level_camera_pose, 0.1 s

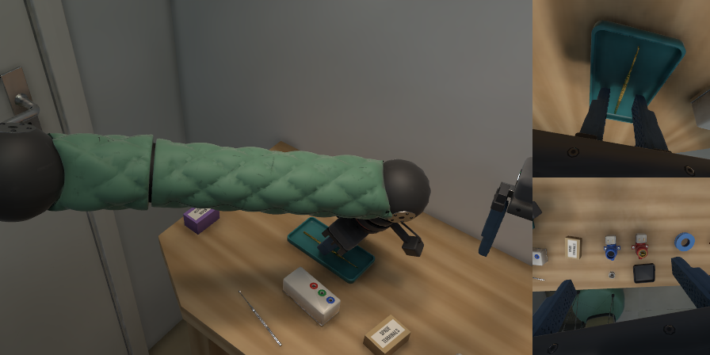R 312 487 401, 0 100 0, 88 0 -48, 110. L 118 719 637, -34 88 32, -68 0 -73, 27. Camera 746, 1 67 74, 100 -1 0
R578622350500600500588500452110 L530680409466588532432500427027

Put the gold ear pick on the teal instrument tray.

L529673409469590530432500427030
